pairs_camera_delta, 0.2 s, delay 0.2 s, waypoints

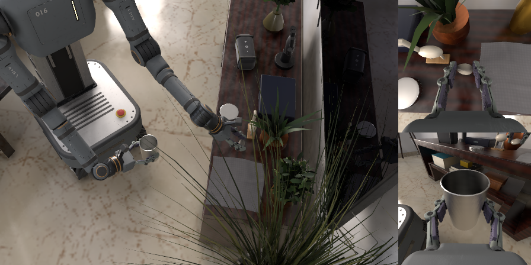R -195 64 1580, 77 -35 53, 59 72 -37, 68. L 160 36 1509, 66 42 62, -9 87 -48, 36. Camera 1810, 4 -48 -88

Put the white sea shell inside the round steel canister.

R: position x=+0 y=+0 z=-1 rotation rx=+0.2 ry=+0.5 rz=+0.1 grip=-13 | L: position x=-23 y=+1 z=-9 rotation rx=+0.1 ry=+4.9 rz=+9.3 grip=-9
